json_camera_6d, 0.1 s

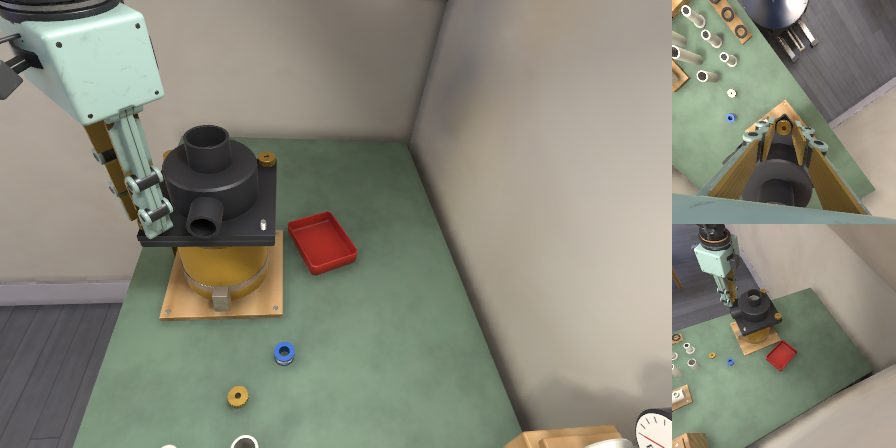R -246 -19 490, -7 69 72, -76 -51 41, 35. Camera 581, 9 -71 -70
{"arm": {"position": [-0.246, -0.019, 0.490], "rotation": [-0.649, 0.516, -0.559, -0.758, -0.506, 0.412], "gripper": 0.035}}

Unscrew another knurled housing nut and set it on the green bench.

{"arm": {"position": [-0.245, -0.020, 0.489], "rotation": [-0.665, 0.505, -0.550, -0.743, -0.517, 0.424], "gripper": 0.042}}
